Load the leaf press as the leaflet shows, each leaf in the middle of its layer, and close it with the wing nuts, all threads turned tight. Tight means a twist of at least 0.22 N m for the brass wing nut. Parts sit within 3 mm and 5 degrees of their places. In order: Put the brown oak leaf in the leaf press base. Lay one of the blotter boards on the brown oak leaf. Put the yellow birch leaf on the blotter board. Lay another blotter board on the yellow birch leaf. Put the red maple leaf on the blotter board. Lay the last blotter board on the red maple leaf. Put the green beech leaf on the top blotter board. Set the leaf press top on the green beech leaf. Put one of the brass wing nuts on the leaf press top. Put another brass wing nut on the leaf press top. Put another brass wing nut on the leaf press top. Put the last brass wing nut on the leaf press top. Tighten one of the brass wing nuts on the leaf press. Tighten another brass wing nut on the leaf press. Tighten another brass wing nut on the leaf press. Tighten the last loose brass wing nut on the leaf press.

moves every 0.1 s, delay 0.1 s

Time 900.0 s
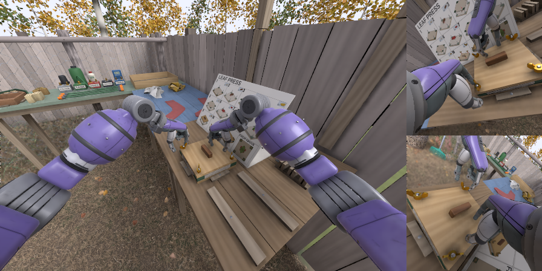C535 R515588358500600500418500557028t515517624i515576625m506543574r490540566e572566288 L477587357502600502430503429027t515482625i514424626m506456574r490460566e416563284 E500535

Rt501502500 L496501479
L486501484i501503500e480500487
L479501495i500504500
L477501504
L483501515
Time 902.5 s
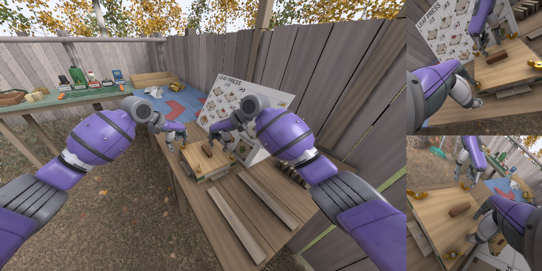C535 R515588358500600500418500557027t515517625i515576626m506543574r490540566e572566288 L475587358502600502429503429026t515482625i514425626m506456574r490460566e415563284 E500535

Rt501502499 Li501497500
hold
hold
Rt500505500i500498501 Li501500500
Rt501511499i501491500m500500498r500500498
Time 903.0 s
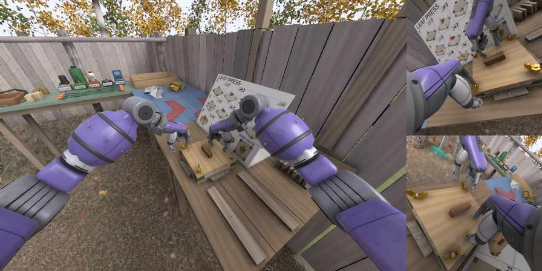C535 R515588358500600500418500557028t515517624i515577624m506543574r490540566e572566288 L476587357502600502430503429028t515482625i514422625m506456574r490460566e416564284 E500535

Rt501518497i501484498m500500497r500500497 L502500500
Rt501517497i502484497m500500497r500500497 L504500498i501501500
Rt500506499i501490498m500500497r500500497 L505500495
Rt499486503i500509502m500500502r500500503 L505501492i501501500
Rt499482503i499512503m500500502 L504501492i501502500
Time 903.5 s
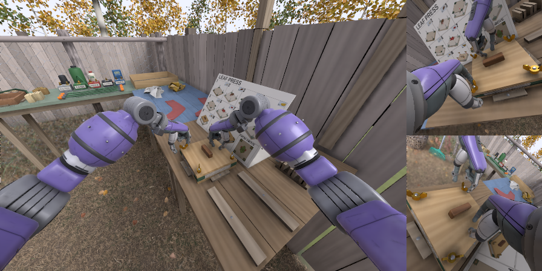C535 R514589359499600501418499557006t516533621i516566623m506543570r490540563e572566288 L478587355502600503430503429028t515482625i515422625m506456574r490460566e416564283 E500535

Rt499480503i499514503m500500502
Rt499482502i499513502m500500502
Rt499486501i499513501 L499501501i501503499
R500501501500500500500t499488500i499512500 L500501501
Ri499510500 Li501504500
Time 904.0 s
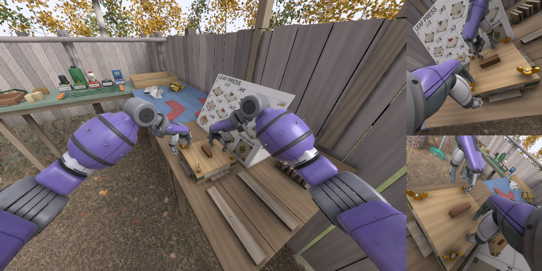C535 R515588359499600501418499557027t515517624i515575626m506543573r490540566e572566288 L479587354502600503429503429028t515482625i515422625m506456574r490460566e415565283 E500535

Rt500498500i499504500
Rt500505500i500495500
Rt500507500i500492499
Rt501508500 L500500500
Rt501507500i501496500
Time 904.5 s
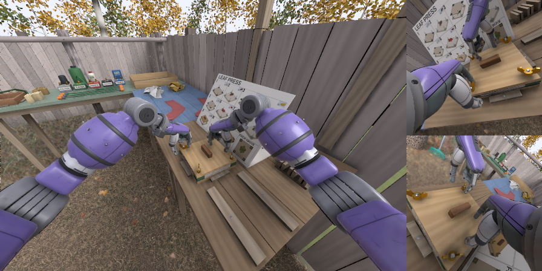C535 R515588358499600501418499557035t514512624i514579626m506543574r490540566e572566288 L479587354502600502429503429027t515482625i516423625m506456574r490460566e415565283 E500535

Rt501507500 L500499501i500504500
L500497505
Rt501505500 L500494507
Ri500501500 L499489505i500501500
L499484502i499498500
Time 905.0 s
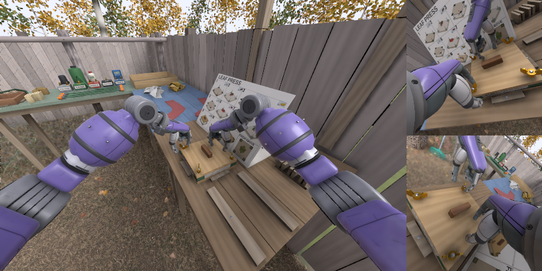C535 R515588358500600501418499557027t515517625i515576626m506543574r490540566e572566288 L479586355502600502429503429025t515482625i516427625m506456574r490460566e416564284 E500535

L498483502i499497500
L497486503
L497492502i500499500
hold
hold
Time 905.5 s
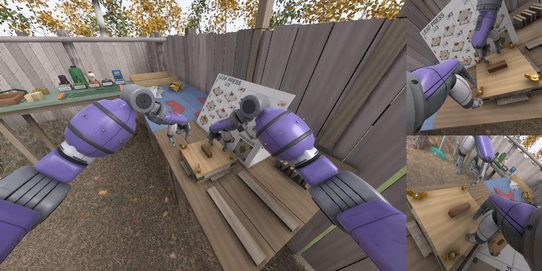C535 R515588358500600501418499557026t515518625i515576626m506543574r490540566e572566288 L478579356502600502429503429027t515482625i515424625m506456574r490460566e416560286 E500535

Rt500502500
hold
Rt500501499
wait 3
Rt500499501
Rt500498501 L500500499
hold
L500500500
Rt500497500
L501507502
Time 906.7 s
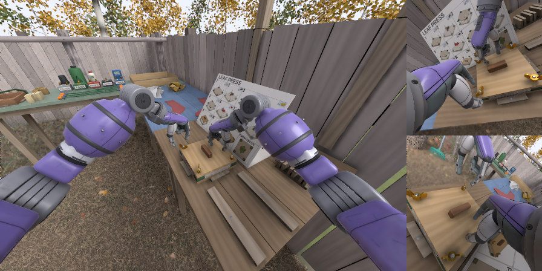C535 R515588359499600501418499557026t515519624i515576625m506543574r490540566e572566288 L477579356502600502429503429027t515482625i515424625m506456574r490460566e416560286 E500535

L500516503
L500520502
Rt500497500 L500518501
L500512498
L501506495
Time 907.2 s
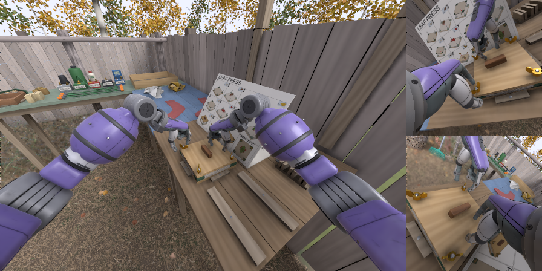C535 R515588358499600501418499557027t515518624i515576625m506543574r490540566e572566288 L478587357502600502429503429027t515482625i515424625m506456574r490460566e417563284 E500535

L501501493
L501500492
Rt499498501i499499500 L501500494
hold
L500500499
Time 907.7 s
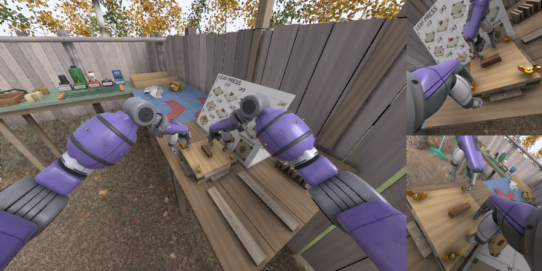C535 R515588358499600501418499557028t515517624i515576625m506543574r490540566e572566288 L478587354502600503429503429027t515482625i515423626m506456574r490460566e415565283 E500535

Rt499499500
hold
L500500497i501502500
L500500494
L499501492i501503500
L498500491
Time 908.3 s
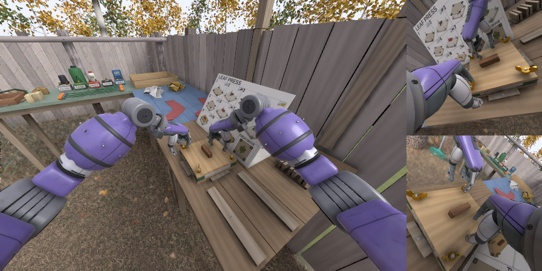C535 R515588358499600501418499557027t515517625i514576625m506543574r490540566e572566288 L478587352502600502430503429028t515482625i515421626m506456574r490460566e414565282 E500535

L498500494i501505499
hold
L499501499i500506499
hold
hold
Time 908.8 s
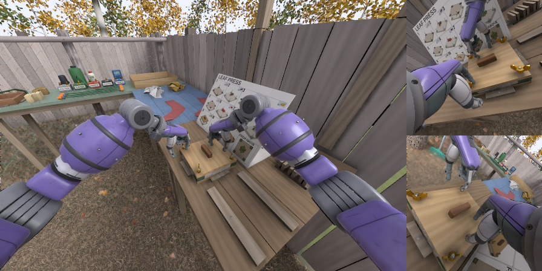C535 R515588358499600501418499557027t515517625i514576625m506543574r490540566e572566288 L477587350502600502429503429027t515482625i515423625m506456574r490460566e413566281 E500535

L496500498i501505500
L493500497
L491500497
L492500498
hold
